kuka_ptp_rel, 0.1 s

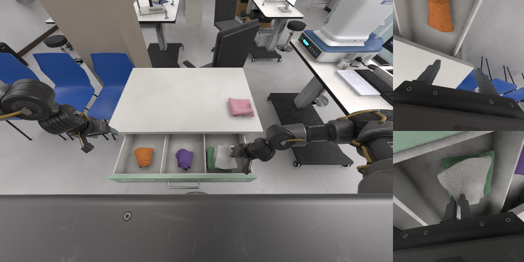R joints 67 46 -112 123 -36 -39 -32, 385 -197 760, 25 30 -92, 0 95 31, 10. L joints 103 68 -118 132 -68 -25 -19, 425 411 921, 32 5 -95, -17 98 0, 80. Torso joints 749. Base. Camera 119 0 1431, 53 0 -85, 0 -100 0

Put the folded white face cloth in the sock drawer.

R: PTP_REL {A1 -0.23, A2 -0.45, A3 -0.29, A4 -0.37, A5 -0.64, A6 -0.86, A7 0.40}
R: GRIP(5.8)
L: PTP_REL {A1 0.01, A2 0.00, A3 0.00, A4 0.04, A5 -0.03, A6 -0.01, A7 0.05}
